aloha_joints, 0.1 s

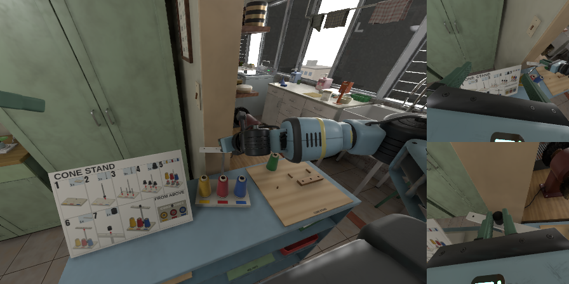R joints 112 53 -106 119 32 -58 -99, 570 -210 275, 85 12 -52, 14 -99 1, 21. L joints 15 130 28 124 -70 35 31, 436 234 529, 78 -34 -53, -43 -90 -5, 110. Torso joints 499. Base. Head -17 34. Camera 120 -25 603, 79 -24 -56, -29 -96 0
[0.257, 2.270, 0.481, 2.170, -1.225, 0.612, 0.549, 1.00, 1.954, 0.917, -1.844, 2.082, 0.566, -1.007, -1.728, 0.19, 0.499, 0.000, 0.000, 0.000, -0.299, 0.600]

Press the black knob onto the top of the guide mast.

[0.265, 2.270, 0.489, 2.165, -1.218, 0.618, 0.545, 1.00, 1.964, 0.915, -1.849, 2.076, 0.617, -1.005, -1.752, 0.01, 0.498, 0.000, 0.000, 0.000, -0.297, 0.600]
